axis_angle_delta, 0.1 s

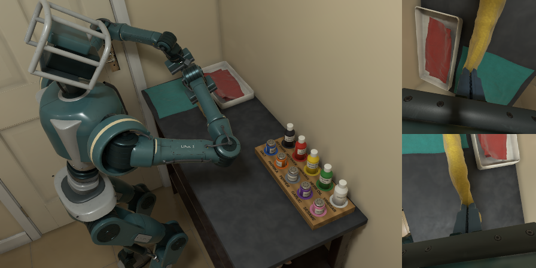R 477 -40 971, 36 25 -90, 92 -23 31, 2. L 520 142 974, 33 -2 -94, -92 22 -33, 2. Base. Camera -149 -1012 1897, 37 62 -69, 80 -59 -11

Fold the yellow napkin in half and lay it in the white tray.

right position: 2.4 1.3 0.1; rotation: -0.06 -0.99 0.12 4.3; gripper: 0.1
left position: 2.4 1.3 0.2; rotation: -0.07 -0.99 0.12 4.5; gripper: 0.1
base: 0.0 0.0 0.0
